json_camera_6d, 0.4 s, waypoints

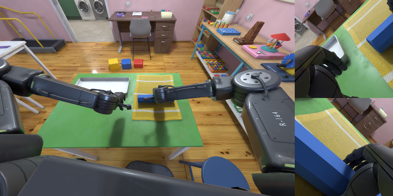R 51 0 654, 0 54 84, -4 -84 54, 68, tips 13 -1 105, 17 80 105, 3 79 105, -11 80 102, -23 80 90. L -139 34 554, 0 56 83, 0 83 -56, 49, tips 13 -8 104, 18 -70 105, 3 -71 105, -10 -71 102, -23 -73 92. Base. Head 8 52. Camera 546, 0 -62 -78
{"right": {"position": [0.051, 0.000, 0.654], "rotation": [-0.999, 0.031, -0.025, -0.040, -0.841, 0.539], "gripper": 0.068, "thumb": [0.013, -0.001, 0.105], "index": [0.017, 0.080, 0.105], "middle": [0.003, 0.079, 0.105], "ring": [-0.011, 0.080, 0.102], "little": [-0.023, 0.080, 0.090]}, "left": {"position": [-0.139, 0.034, 0.554], "rotation": [1.000, -0.003, 0.002, 0.004, 0.832, -0.555], "gripper": 0.049, "thumb": [0.013, -0.008, 0.104], "index": [0.018, -0.070, 0.105], "middle": [0.003, -0.071, 0.105], "ring": [-0.010, -0.071, 0.102], "little": [-0.023, -0.073, 0.092]}, "base": [0.000, 0.000, 0.000], "head": [0.148, 0.900]}

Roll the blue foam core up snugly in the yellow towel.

{"right": {"position": [0.084, -0.003, 0.596], "rotation": [-0.999, 0.032, -0.024, -0.040, -0.842, 0.538], "gripper": 0.057, "thumb": [0.013, 0.005, 0.105], "index": [0.017, 0.074, 0.105], "middle": [0.003, 0.073, 0.105], "ring": [-0.011, 0.072, 0.102], "little": [-0.024, 0.073, 0.092]}, "left": {"position": [-0.101, 0.062, 0.562], "rotation": [1.000, -0.003, 0.003, 0.004, 0.832, -0.555], "gripper": 0.050, "thumb": [0.013, -0.009, 0.104], "index": [0.018, -0.071, 0.105], "middle": [0.003, -0.071, 0.105], "ring": [-0.010, -0.071, 0.102], "little": [-0.023, -0.073, 0.092]}, "base": [0.000, 0.000, 0.000], "head": [0.148, 0.900]}
